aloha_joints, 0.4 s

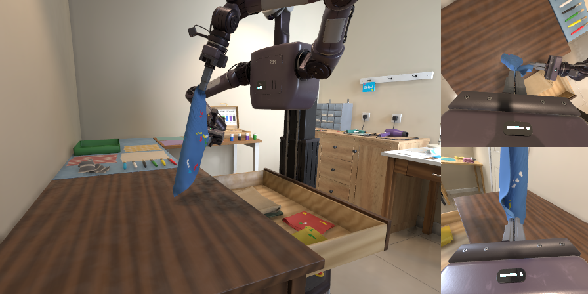R joints 60 48 -115 119 38 -28 -140, 475 1 297, 75 60 -27, 66 -72 22, 2. L joints 131 38 -114 103 -62 27 114, 526 94 507, 21 -29 -93, -74 -67 4, 2. Torso joints 746. Base. Camera 954 801 451, -57 -81 -17, -82 58 0
[2.294, 0.658, -1.990, 1.794, -1.088, 0.478, 1.990, 0.02, 1.048, 0.838, -2.004, 2.076, 0.662, -0.493, -2.444, 0.02, 0.746, 0.000, 0.000, 0.000]

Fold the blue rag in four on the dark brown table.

[2.257, 0.871, -1.971, 1.938, -0.967, 0.391, 2.149, 0.00, 1.180, 0.975, -1.998, 2.180, 0.403, -0.497, -2.367, 0.00, 0.745, 0.000, 0.000, 0.000]
